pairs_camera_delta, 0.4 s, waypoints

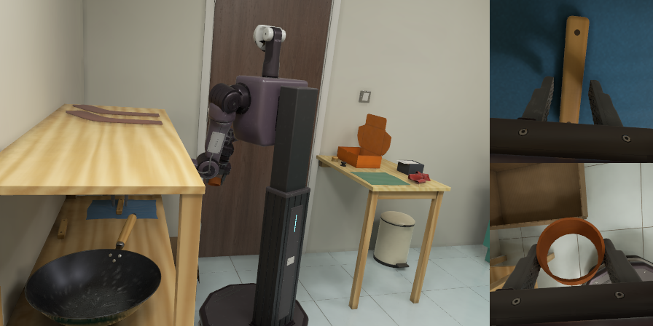R -161 98 2087, -32 80 50, 94 18 31, 66. L -534 170 1674, -13 89 45, 97 2 24, 40. Base. Camera 1409, 9 -96 -25

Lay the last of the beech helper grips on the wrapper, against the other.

R: position x=+1 y=+0 z=+1 grip=-3 | L: position x=-14 y=-22 z=-60 rotation rx=+3.0 ry=+0.2 rz=+4.1 grip=+22 | base forward=+0 left=+0 turn_left=+0.0
